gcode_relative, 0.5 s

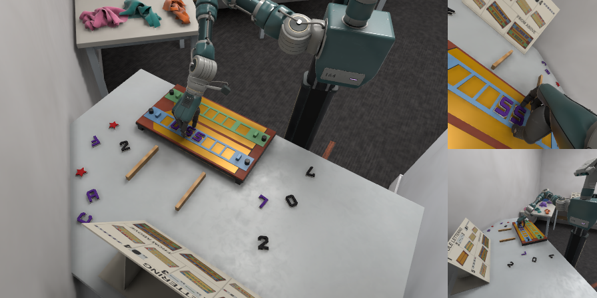R 311 -462 20, 0 0 -100, 94 -34 0, 26, tips 15 18 124, 15 74 125, 6 45 62, -10 42 56, -22 41 51. Base. Camera 1022 -243 886, -60 -8 -79, -21 98 6

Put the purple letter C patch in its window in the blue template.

G91 G1 X0.0 Y0.0 Z0.0 A0.0 B0.0 C0.0 S32.5
M100 (thumb) 0.0 -4.6 0.1
M100 (index) -0.1 5.6 0.1
M100 (middle) 0.0 -0.9 7.4
M100 (ring) 0.5 -1.6 4.3
M100 (little) -0.3 -0.6 4.1
